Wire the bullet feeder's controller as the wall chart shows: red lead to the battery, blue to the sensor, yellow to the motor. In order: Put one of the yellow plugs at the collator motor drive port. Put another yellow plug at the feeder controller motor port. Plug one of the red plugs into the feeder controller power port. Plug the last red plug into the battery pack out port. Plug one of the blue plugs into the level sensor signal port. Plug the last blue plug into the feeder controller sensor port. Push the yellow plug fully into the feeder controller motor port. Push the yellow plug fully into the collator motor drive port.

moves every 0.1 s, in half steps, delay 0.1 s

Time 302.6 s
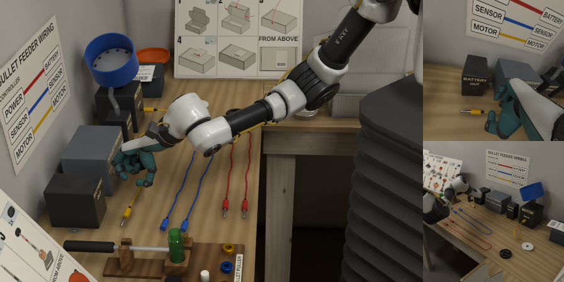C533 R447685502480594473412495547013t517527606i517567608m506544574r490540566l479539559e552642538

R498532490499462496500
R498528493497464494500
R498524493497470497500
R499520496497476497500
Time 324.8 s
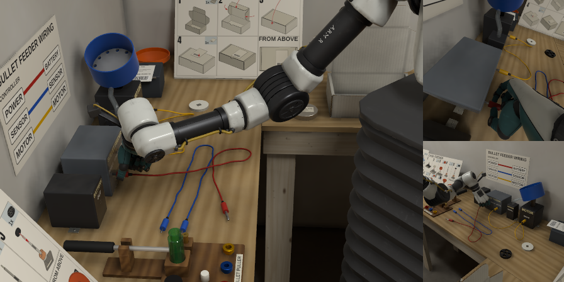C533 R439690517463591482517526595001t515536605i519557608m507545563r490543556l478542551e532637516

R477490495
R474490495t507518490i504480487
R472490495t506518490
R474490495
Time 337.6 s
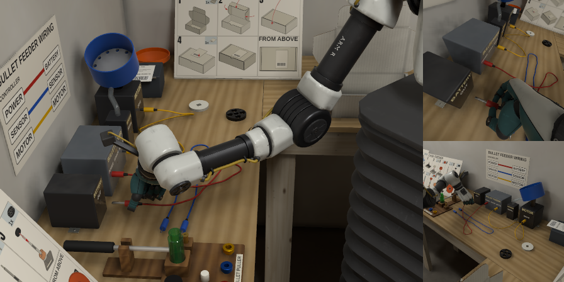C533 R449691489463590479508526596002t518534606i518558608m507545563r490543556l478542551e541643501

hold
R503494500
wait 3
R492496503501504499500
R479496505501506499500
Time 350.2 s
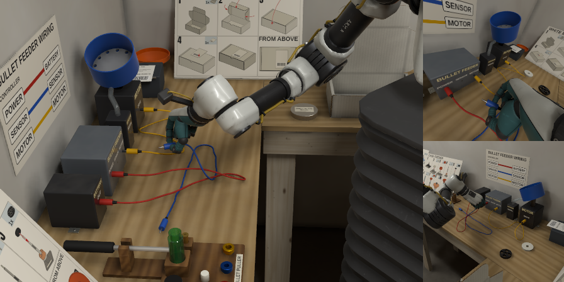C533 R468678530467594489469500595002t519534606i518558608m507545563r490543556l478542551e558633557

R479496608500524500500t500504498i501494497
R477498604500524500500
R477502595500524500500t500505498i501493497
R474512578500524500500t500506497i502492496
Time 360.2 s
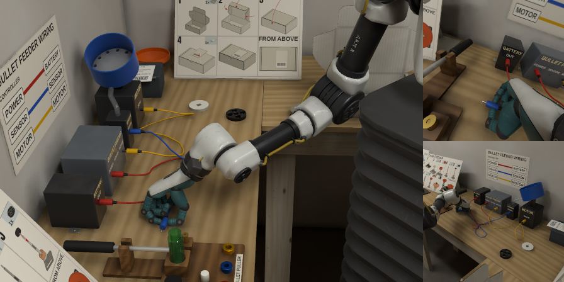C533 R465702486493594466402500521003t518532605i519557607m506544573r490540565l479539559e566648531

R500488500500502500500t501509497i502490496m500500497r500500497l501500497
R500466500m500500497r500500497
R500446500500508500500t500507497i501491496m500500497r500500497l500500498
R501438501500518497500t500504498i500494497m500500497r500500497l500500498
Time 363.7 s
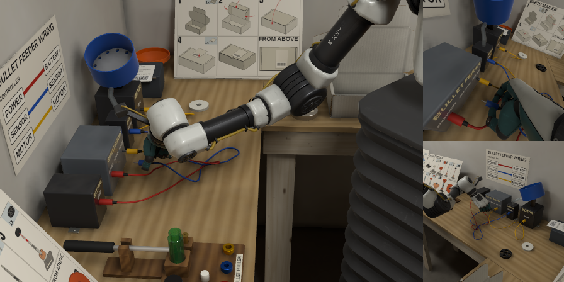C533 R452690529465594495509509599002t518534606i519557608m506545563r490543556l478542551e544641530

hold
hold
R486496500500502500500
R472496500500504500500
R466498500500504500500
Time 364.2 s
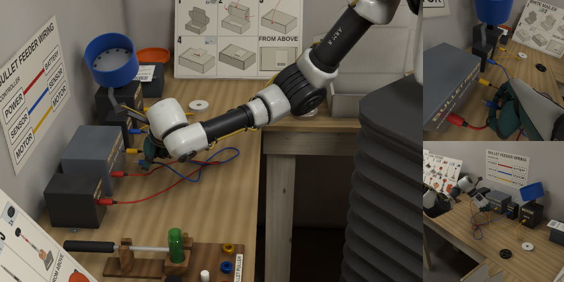C533 R452690529465594495510509599002t518534606i519557608m506545563r490543556l478542551e543641529

R472498500
R476496502501502501500
R479496502
R482496502
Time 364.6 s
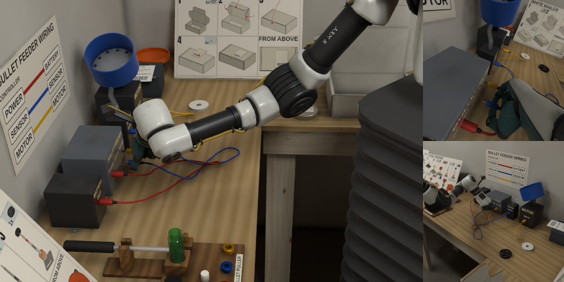C533 R445690530465594496512509599002t518534606i519557608m506545563r490543556l478542551e538639524

R486496500500500500500
R490496499
hold
hold
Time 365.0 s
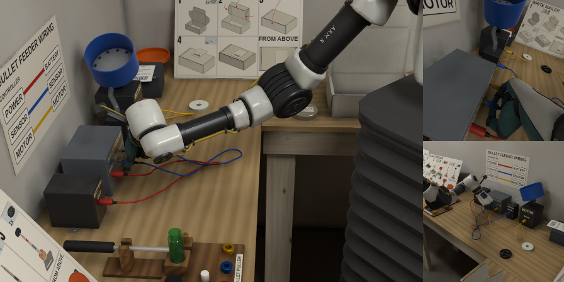C533 R442690530465594496512509599002t518534606i519557608m506545563r490543556l478542551e535638522

hold
R496496499t500506497i501492496
R491494497t501507496i502491495
R489494497t501509495i502490494
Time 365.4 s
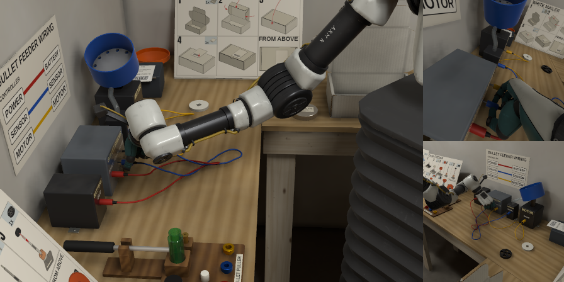C533 R441690530465594496512509599002t517534606i518557608m506545563r490543556l478542551e535638521

R486494497t502511494i503488493
R484494496t502512493i503486492
R484494496t502514492i503485490
R482494496t503515491i504483489
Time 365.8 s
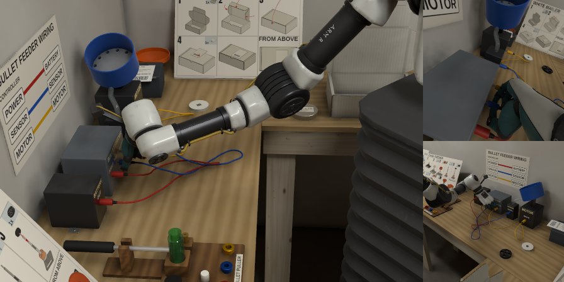C533 R440690530466594496512508599001t517535605i518557607m506545563r490543556l478542551e533637520

R480492495t503517490i504481487
R480492495i504481488
R480492495
R482490493
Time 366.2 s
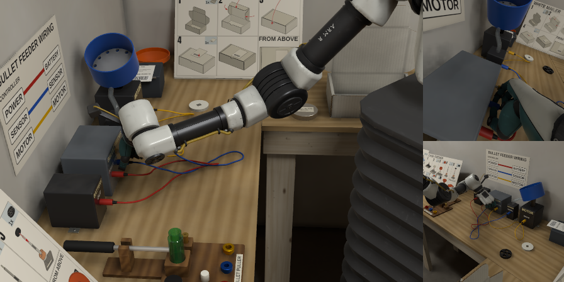C533 R438690530466594497513508599001t516535605i519557607m506545563r490543556l478542551e531636518

hold
R489492497
R496494499
R503494500
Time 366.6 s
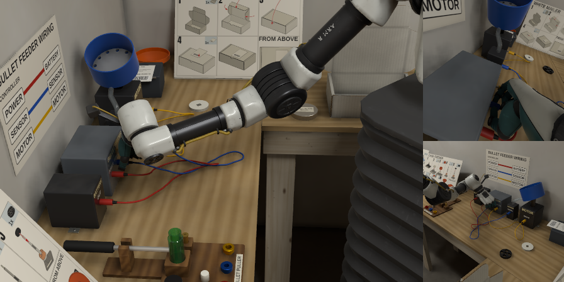C533 R438690530465594496513508599001t515536605i518557607m506545563r490543556l478542551e531636518

R506494500
hold
R503494500
hold
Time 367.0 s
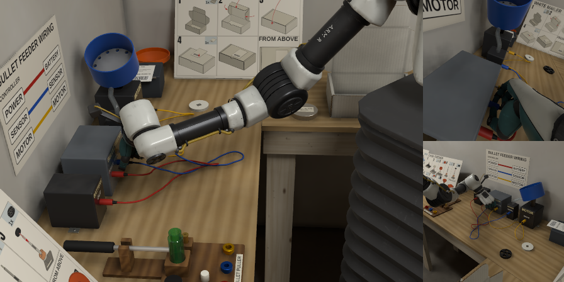C533 R438690530465594496512509599001t517535605i518557607m506545563r490543556l478542551e532637520

hold
R503494500t501509495i502490495
Rt500500499i500499500
R503492500t500498500i500502500
R506488500t500496501i499504499
R513476501494500506500t500492500i499508499m500499503r500499502l500499501
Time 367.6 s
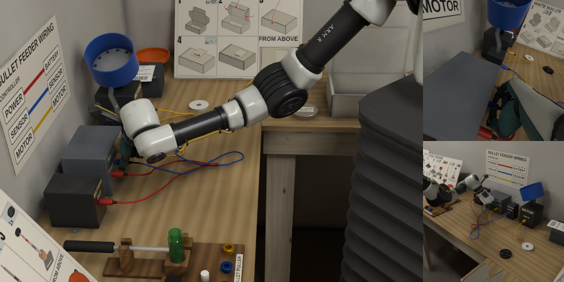C533 R438690530465594496512508599004t517533606i518559608m506545563r490543556l478542551e532636520

R523464503487500510500t500492500i499508499m500499507r500497503l501497503
R527460515480500514500t500496500i499505500m500498507r500498506l500498505
R527470529476500519500t501500500m500499507r500499504
R522496546475500520500m500500505r500500503l500500502
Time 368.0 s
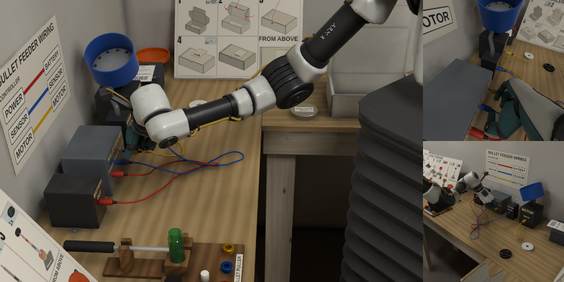C533 R442684532458590488511519598014t517526606i517567607m506543569r490540561l478539555e537637530

R512520554476500519500t500501500r500500502l501500502
R502534544483500512500r500500502
R496536524492500506500m500500501r500500502
R496524507497500503500r500500502l500500502
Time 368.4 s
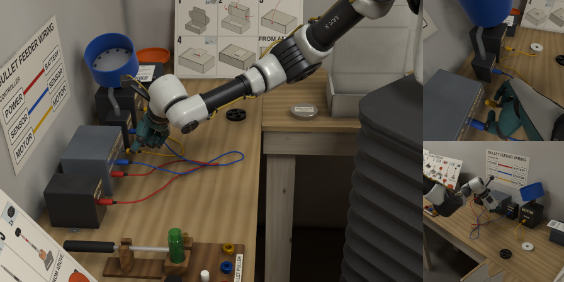C533 R443688541448582476508533594013t517527606i517567608m506543573r490540563l479539557e544631549

Rr500500502
Rr500500502l500500502
hold
R500498500
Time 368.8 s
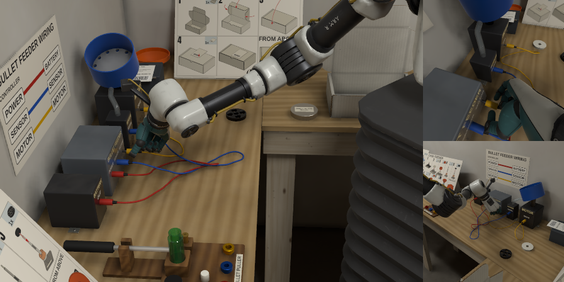C533 R443690541447581475508534594013t517527606i517567608m506543574r490540566l478539559e544632549

hold
hold
Rt500505500i500495500
hold
Ri501495500
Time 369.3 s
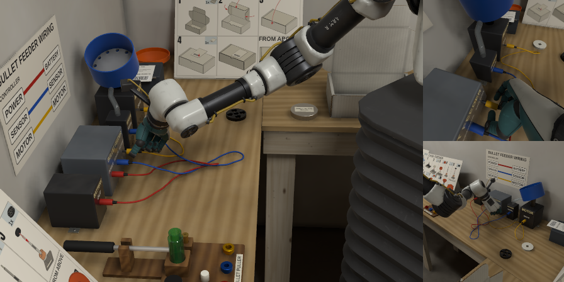C533 R443691542447581475508534594012t517528606i517566608m506543574r490540566l479539559e544632548

Ri501495500
Ri500495500
Rt500496500i500495500
Ri500495500
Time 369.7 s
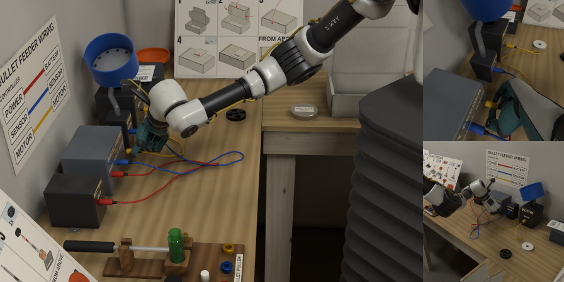C533 R443690542447581475508534594004t517532606i518560608m506543574r490540566l479539559e544632548

Rt501507497i501493496m500500499r500500499l500500499
Rt502517493i503487492m500500497r500500497l501500497
Rt503522489i504483487m500500497
Rt503520489m500500497r500500497
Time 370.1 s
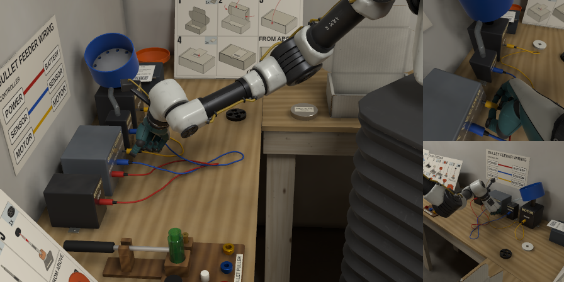C533 R443691542447581475508534594002t517533606i519556607m506543573r490540565l479539558e544632548

Rt503520489i504482488m500500497r500500497l501500498
R497494497m500500497l501500498
R491494494m500500497r500500497l500500498
R486494495m500500497r500500497l500500498
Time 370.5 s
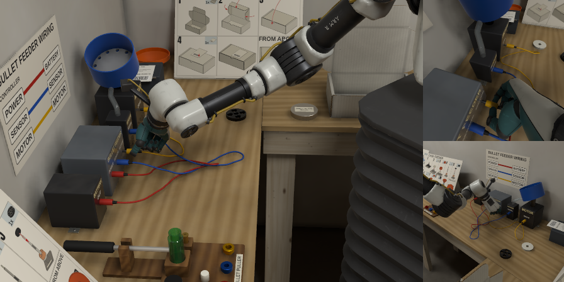C533 R443690542448581475508534594000t517535606i518557608m506543569r490540561l479539555e544632548

R482494496
R479494496t503518489m500500497r500501497l500501498
R477492495
R474494495
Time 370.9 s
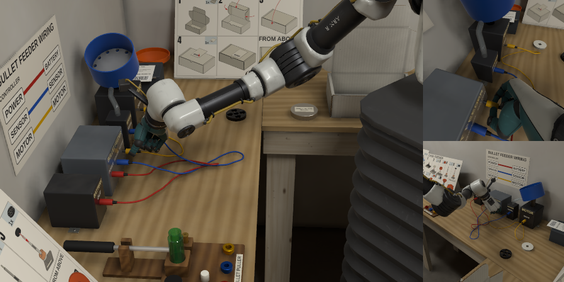C533 R442690542448582475509534594000t516535605i518557608m506543565r491540558l479539553e543633546

R477494495m500501498r499501499l500501499
R482492493
R482492493
R479492493t504517490m500501500r500501499l500501499
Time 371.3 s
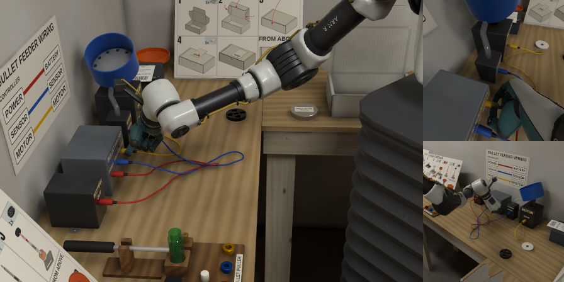C533 R439690542448582476509534594000t517536605i518558608m506544563r490541557l478541552e541633544

R476492493
R480492495
R489494497
R497496500
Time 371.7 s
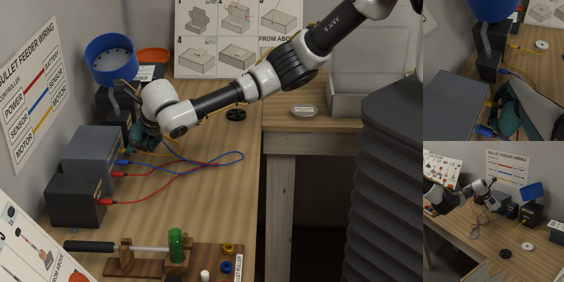C533 R439690542448582476509534594001t516536604i518558608m506545563r490542556l478542551e540633543

R506496500
R507496498
hold
hold
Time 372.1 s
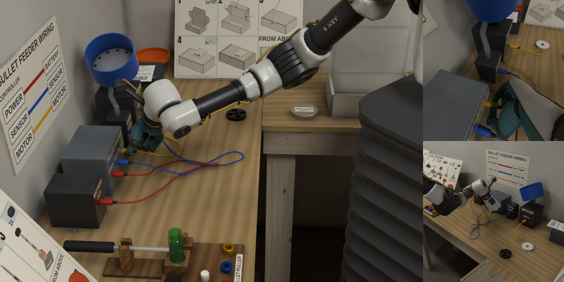C533 R439690542447581475508534594001t517535605i518557608m506545563r490542556l478542551e542633546

Rt501514492i503485491r500501500
R504494499t500505498i501494498r500501500
R504492499t500499500i500501500r500499500
R504490499t500497500i499503500r500499500
R508482497508500500500t500495500i499504499
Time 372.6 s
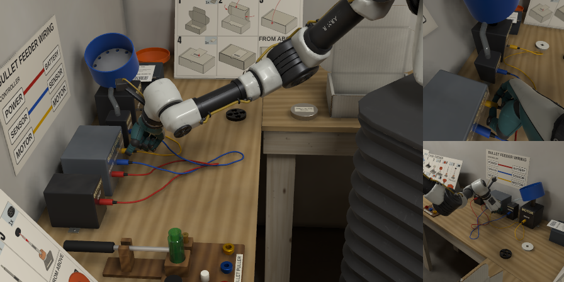C533 R440690542447581475508534594002t517534606i518558609m506545563r490543556l478542551e542632546

R516470498518500498500t500491500i499508498m500499505r500499504l500498504
R523458503528500497500t500495501i499507499m500499506l500499503
R524456515532500495500i500504500m500500506r500499507l501498506
R525464549531500497500m500500506l501499503
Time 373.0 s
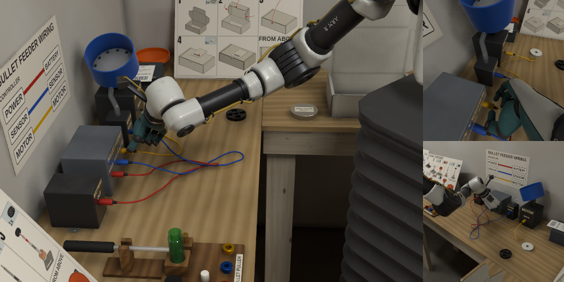C533 R442685542448584484508523597013t517527606i517566607m506544567r490541559l478540553e543633546

R522476586524500498500m500499505r500500504l500500502
R520486609518502498500m500499504r500500502l500500502
R517490614514500500500r500500502
R517492612513500498500r500500502
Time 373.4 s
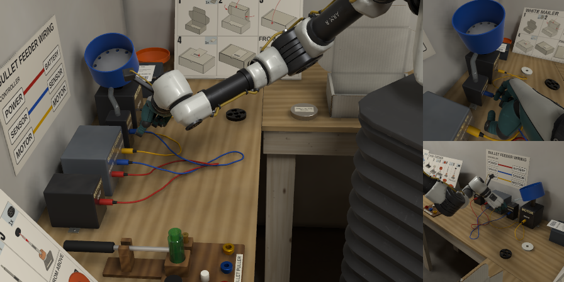C533 R447680558450587500509505599013t517527606i518567608m506543573r490541564l478540557e545627556

R517492609513500498500l500500502
R516494610513500498500
R513498610514500500500
R503514589517500500500l501500500
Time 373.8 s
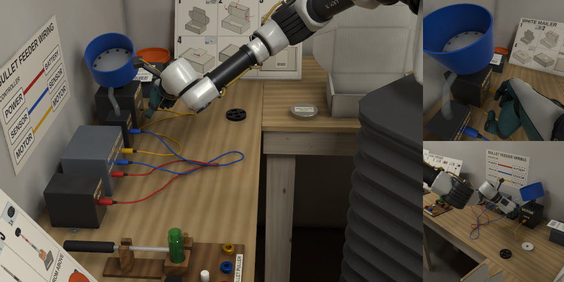C533 R450680582451587508509496600013t517527606i518567608m506543574r490541566l478539559e546613569

R494534564521502498500
R490548530517502500500
R489550506510500498500
R493532493
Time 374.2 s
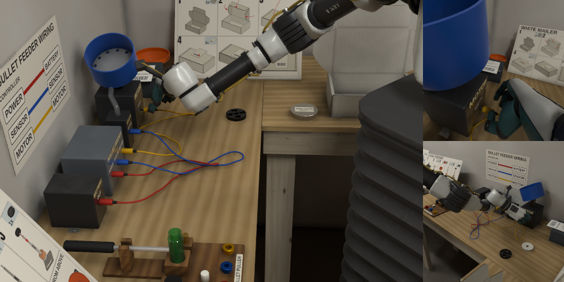C533 R449686597451585518509484598013t517527606i518567608m506543574r490541566l479539559e546621563

hold
R500498494501500501500
hold
hold
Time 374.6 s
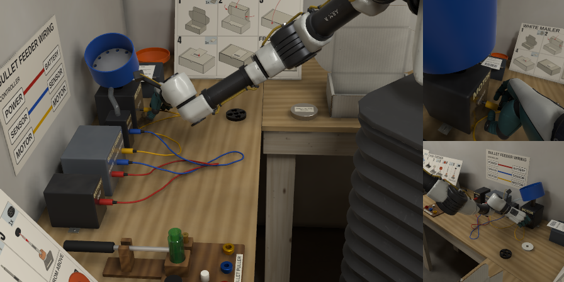C533 R448690597452585519509483598013t517527606i518567608m506543574r490541566l479539559e545626557

Rt500504500i500496500
Rt500505500i500495500
R503496497i500495500
Ri500495500
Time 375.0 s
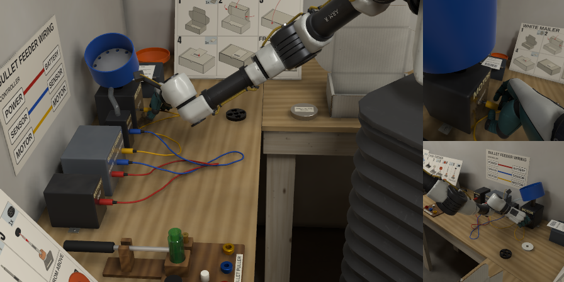C533 R448690597451585520509483598009t517530607i518564608m506543574r490541566l479539559e545626557

Rt500497500i501495500
Ri501495500
Ri501495500
Ri500495500
